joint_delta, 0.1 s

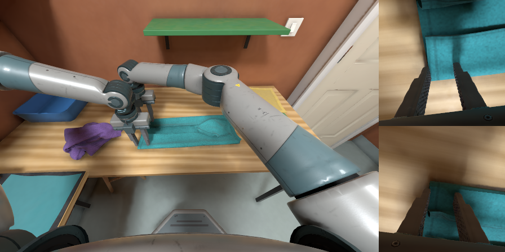R joints 90 -16 -94 57 92 -87 -111, 605 225 29, 0 0 -100, 7 -100 0, 40. L joints 112 45 -122 131 92 -68 86, 456 217 28, -1 0 -100, 7 -100 0, 40. Torso joints 592. Base. Head 0 49. Camera 134 3 514, 66 0 -75, 0 -100 0

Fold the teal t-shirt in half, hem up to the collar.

R498503499504499501501500 L497495500498498500506500 B500500500
